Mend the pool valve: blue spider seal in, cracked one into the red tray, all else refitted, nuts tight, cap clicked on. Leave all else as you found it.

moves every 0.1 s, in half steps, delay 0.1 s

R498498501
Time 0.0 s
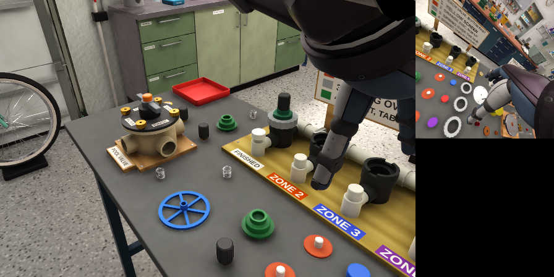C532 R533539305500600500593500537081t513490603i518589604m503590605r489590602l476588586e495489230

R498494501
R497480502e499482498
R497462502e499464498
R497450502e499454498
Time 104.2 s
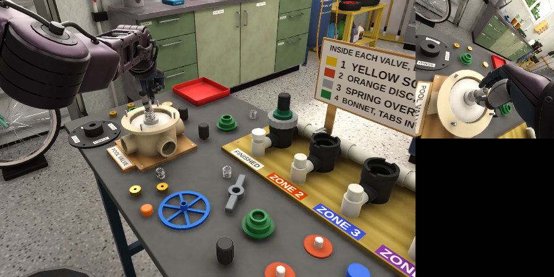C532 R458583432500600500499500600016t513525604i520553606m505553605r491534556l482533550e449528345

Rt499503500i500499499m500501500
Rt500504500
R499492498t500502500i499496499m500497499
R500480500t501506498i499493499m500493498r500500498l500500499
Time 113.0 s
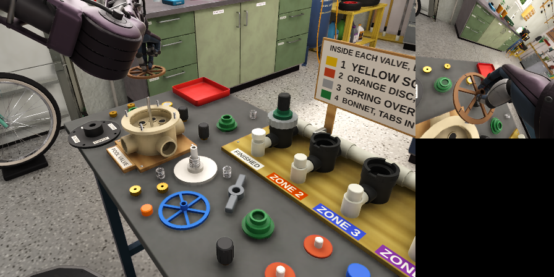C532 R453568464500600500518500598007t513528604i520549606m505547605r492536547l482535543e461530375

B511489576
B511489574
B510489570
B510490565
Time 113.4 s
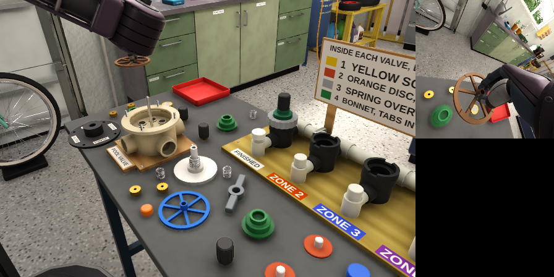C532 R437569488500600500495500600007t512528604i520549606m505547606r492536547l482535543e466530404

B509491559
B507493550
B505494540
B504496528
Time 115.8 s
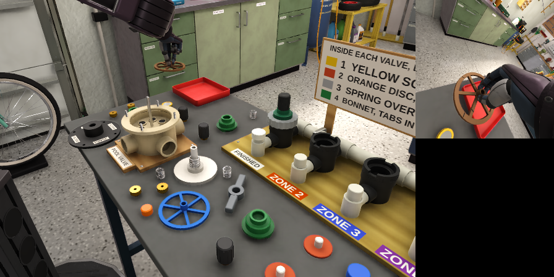C532 R466584514500600500536500593006t510529604i520548605m505548605r492536547l482535543e468528426

R592544510502538499500
R583548511501538497500
R566554507501534497500i498488495
R538562504501522497500
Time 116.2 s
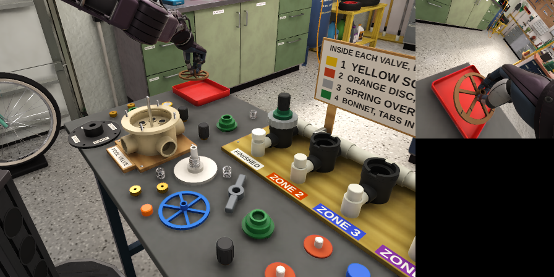C532 R485594516499600500560501580007t511529604i519549605m504547605r492536547l482535543e463533431

R513566501501510497500
R498560501
R496550500
R497534499500500500500
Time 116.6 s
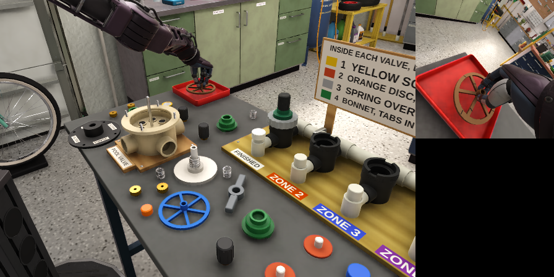C532 R489607516500600500566500575006t511529604i520548605m504547605r492536547l482535543e456538437

R497522499
R497510499
hold
hold
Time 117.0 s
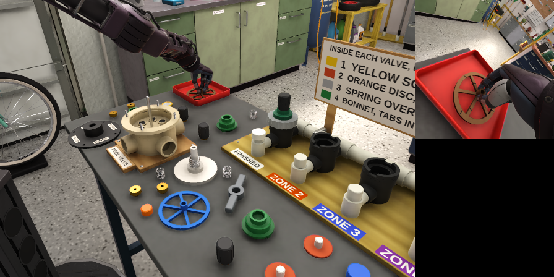C532 R489611516500600500566500575007t512528604i520548605m504547605r492536547l482535543e453539440

Rt502515495i499491497m500493497
Rt501505499i500497499m500498499
Rt500499500i500501500m500501500
R499496498t500497500i500503500m500503500
R499484498t500495500i499505500m500505500
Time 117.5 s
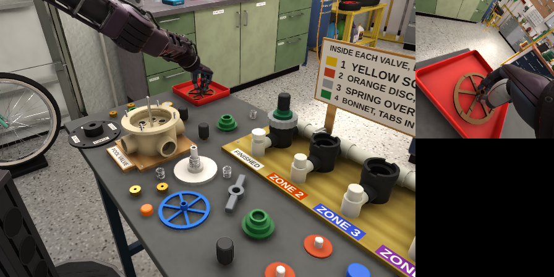C532 R489611516500600500566500575010t512527604i520549606m504548606r492536547l482535543e453539440

R499468498t501490500i499511500m500513500r500500503l500500501
R499440498t501493500r500499503l500498504
R497416499t501496500i500506500m501507500r500498506l500499503
R495398496r500499505e550458467
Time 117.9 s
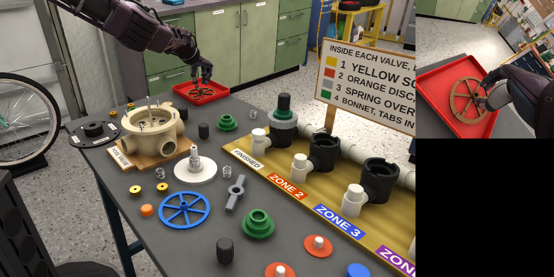C532 R489602516500600500566500575029t512518604i519560606m504560606r492535550l482534545e457538437

R493390490l501499502
R490394473m500499500r500500502l501499503
R485400458r500500502
R479418442
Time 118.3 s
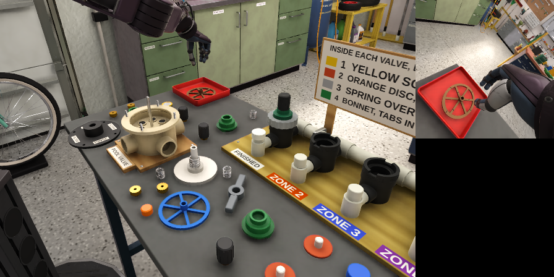C532 R488581513500600500566500575029t513518604i520560606m505560606r492534554l482533548e467528429

R474436434l500500501
R476458444
R482476461
R490490480
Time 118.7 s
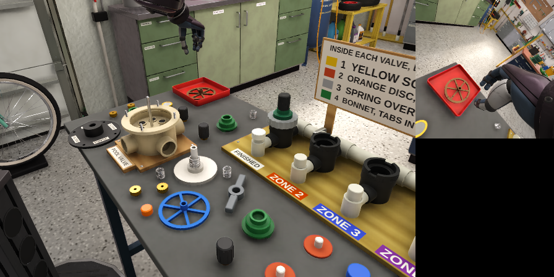C532 R483569501500600500566500575029t513518604i520560606m505560606r492534555l482532550e476515417

hold
hold
hold
hold
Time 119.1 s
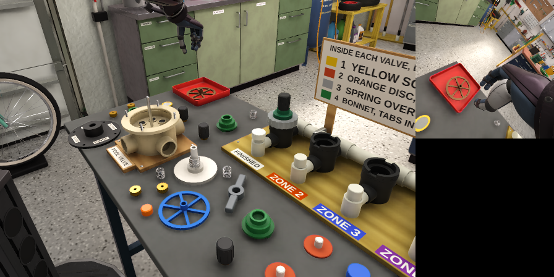C532 R483569500500600500566500575029t513518604i520560606m505560606r492534555l482532550e477511415

B500500497
B498502489
B497504477
B495506464
B494508454
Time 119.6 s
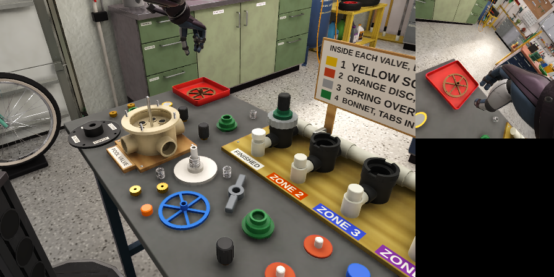C532 R486569495500600500568501573029t513518604i520560606m505560606r492534555l482532550e477511411

B492510444
B492511436
B491512430
B491512426
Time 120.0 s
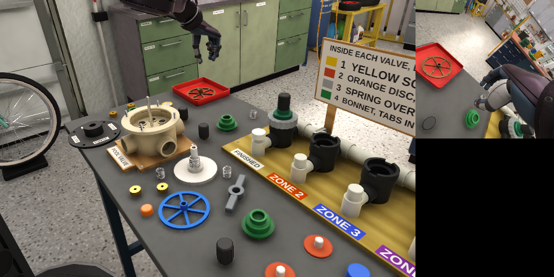C532 R497569470500600500579500561029t513518604i520560606m505560606r492534555l482532550e475511388

B491513425
B491513426
B490512427
B491511431
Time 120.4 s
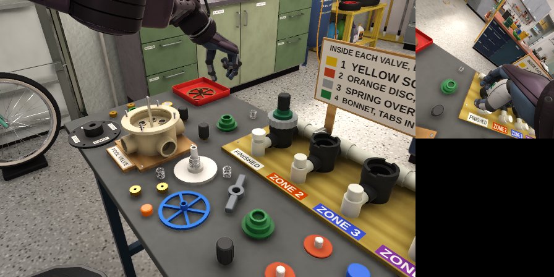C532 R507569433500600500591500541029t513518604i520560606m505560606r492534555l482532550e466511359

B492511437
B493510444
B494508454
B495506465
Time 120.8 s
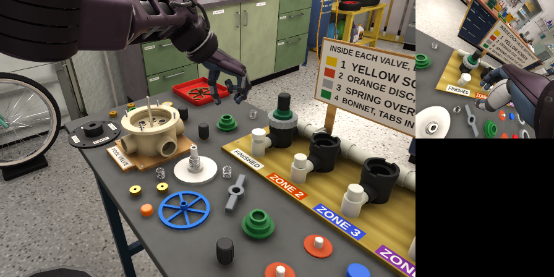C532 R508569400500600500597500522029t513518604i520560606m505560606r492534555l482532550e454511335

B497504476
B499502489
hold
hold
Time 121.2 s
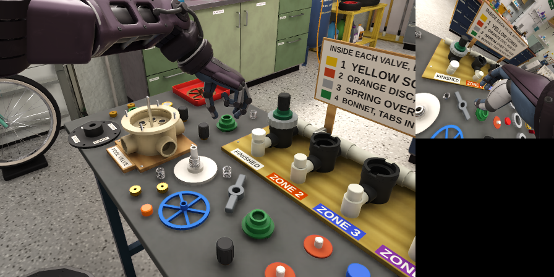C532 R506569387500600500599500515029t513518604i520560606m505560606r492534555l482532550e448511327

hold
hold
hold
Re493520500
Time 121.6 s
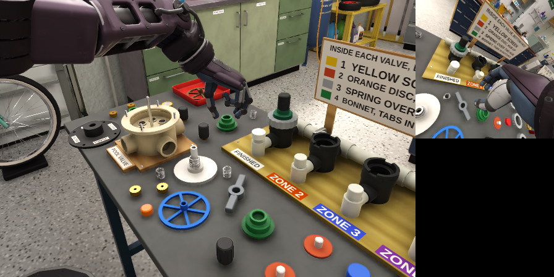C532 R506569388500600500599500515029t513518604i520560606m505560606r492534555l482532550e448511327

Re482548502
Re474568507
Re472574516
Re469576522
